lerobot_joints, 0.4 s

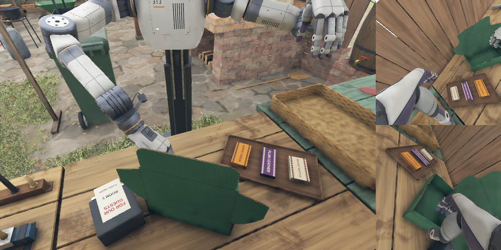R joints 85 18 -107 66 108 -35 -37, 661 -5 121, 14 -3 -99, 30 95 1, 48, tips 15 15 125, 21 78 125, 4 79 125, -12 78 122, -27 82 109. L joints 46 71 -6 115 74 -100 26, 472 410 408, 0 0 -100, -100 0 0, 96, tips 15 12 123, 21 -106 124, 4 -106 125, -13 -107 122, -28 -104 102. Torso joints 751. Base. Camera 1032 104 605, -75 -4 -66, -3 100 -2
{"right_j1.pos": 85.0, "right_j2.pos": 18.4, "right_j3.pos": -106.8, "right_j4.pos": 66.0, "right_j5.pos": 108.4, "right_j6.pos": -34.5, "right_j7.pos": -37.0, "right_grip.pos": 50, "right_thumb_x.pos": 15.2, "right_thumb_y.pos": 15.0, "right_thumb_z.pos": 124.6, "right_index_x.pos": 20.9, "right_index_y.pos": 77.6, "right_index_z.pos": 125.4, "right_middle_x.pos": 4.1, "right_middle_y.pos": 79.2, "right_middle_z.pos": 125.4, "right_ring_x.pos": -12.4, "right_ring_y.pos": 77.9, "right_ring_z.pos": 121.7, "right_little_x.pos": -27.2, "right_little_y.pos": 82.2, "right_little_z.pos": 109.3, "left_j1.pos": 45.6, "left_j2.pos": 71.0, "left_j3.pos": -6.3, "left_j4.pos": 114.9, "left_j5.pos": 73.9, "left_j6.pos": -100.2, "left_j7.pos": 25.9, "left_grip.pos": 100, "left_thumb_x.pos": 15.0, "left_thumb_y.pos": 12.0, "left_thumb_z.pos": 123.1, "left_index_x.pos": 21.1, "left_index_y.pos": -105.6, "left_index_z.pos": 124.2, "left_middle_x.pos": 4.0, "left_middle_y.pos": -106.2, "left_middle_z.pos": 125.3, "left_ring_x.pos": -12.6, "left_ring_y.pos": -106.9, "left_ring_z.pos": 121.5, "left_little_x.pos": -28.2, "left_little_y.pos": -104.4, "left_little_z.pos": 102.2, "t1.pos": 750.7, "forward.pos": 0.0, "left.pos": 0.0, "turn_left.pos": 0.0}

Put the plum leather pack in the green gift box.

{"right_j1.pos": 82.0, "right_j2.pos": 16.3, "right_j3.pos": -103.0, "right_j4.pos": 59.6, "right_j5.pos": 112.0, "right_j6.pos": -39.1, "right_j7.pos": -46.1, "right_grip.pos": 35, "right_thumb_x.pos": 15.2, "right_thumb_y.pos": 21.4, "right_thumb_z.pos": 124.6, "right_index_x.pos": 20.9, "right_index_y.pos": 73.1, "right_index_z.pos": 125.3, "right_middle_x.pos": 4.1, "right_middle_y.pos": 75.7, "right_middle_z.pos": 125.4, "right_ring_x.pos": -12.4, "right_ring_y.pos": 76.3, "right_ring_z.pos": 121.7, "right_little_x.pos": -27.2, "right_little_y.pos": 78.6, "right_little_z.pos": 109.2, "left_j1.pos": 45.4, "left_j2.pos": 71.0, "left_j3.pos": -6.1, "left_j4.pos": 114.9, "left_j5.pos": 73.9, "left_j6.pos": -100.2, "left_j7.pos": 25.9, "left_grip.pos": 100, "left_thumb_x.pos": 15.0, "left_thumb_y.pos": 12.0, "left_thumb_z.pos": 123.1, "left_index_x.pos": 21.1, "left_index_y.pos": -105.6, "left_index_z.pos": 124.2, "left_middle_x.pos": 4.0, "left_middle_y.pos": -106.2, "left_middle_z.pos": 125.3, "left_ring_x.pos": -12.6, "left_ring_y.pos": -106.9, "left_ring_z.pos": 121.5, "left_little_x.pos": -28.2, "left_little_y.pos": -104.4, "left_little_z.pos": 102.2, "t1.pos": 750.8, "forward.pos": 0.0, "left.pos": -0.1, "turn_left.pos": 0.0}
